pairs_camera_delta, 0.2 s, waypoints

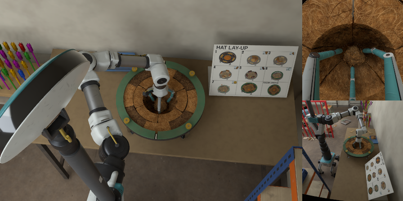R 49 18 1917, 3 47 88, 10 -88 47, 78, tips 0 -46 200, 39 23 200, -39 22 200. Base. Camera 1748, -2 -47 -88

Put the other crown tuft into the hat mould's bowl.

position x=-2 y=-22 z=-42 rotation rx=+0.0 ry=-0.1 rz=+0.0 grip=+1 thumb thumb_x=+0 thumb_y=-2 thumb_z=+0 index index_x=+1 index_y=+0 index_z=+0 middle middle_x=-2 middle_y=+1 middle_z=+0 | base forward=+0 left=+0 turn_left=+0.0
